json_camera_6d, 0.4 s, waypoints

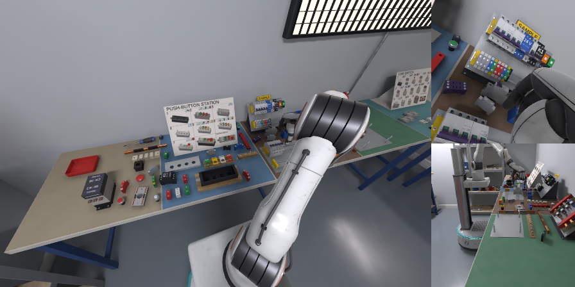R 407 -48 922, 0 70 72, -5 -72 70, 60, tips 21 10 177, 21 122 178, 9 62 104, -14 58 89, -31 56 81. Base. Head -19 45. Camera 1588, 0 -71 -71
{"arm": {"position": [0.407, -0.048, 0.922], "rotation": [-0.999, 0.034, -0.034, -0.048, -0.715, 0.697], "gripper": 0.060, "thumb": [0.021, 0.010, 0.177], "index": [0.021, 0.122, 0.178], "middle": [0.009, 0.062, 0.104], "ring": [-0.014, 0.058, 0.089], "little": [-0.031, 0.056, 0.081]}, "base": [0.000, 0.000, 0.000], "head": [-0.329, 0.784]}

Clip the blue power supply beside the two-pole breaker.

{"arm": {"position": [0.438, -0.071, 0.946], "rotation": [-0.925, -0.269, 0.267, 0.379, -0.659, 0.650], "gripper": 0.061, "thumb": [0.021, 0.010, 0.177], "index": [0.021, 0.121, 0.178], "middle": [0.009, 0.062, 0.104], "ring": [-0.014, 0.057, 0.094], "little": [-0.030, 0.055, 0.084]}, "base": [0.000, 0.000, 0.000], "head": [-0.327, 0.784]}
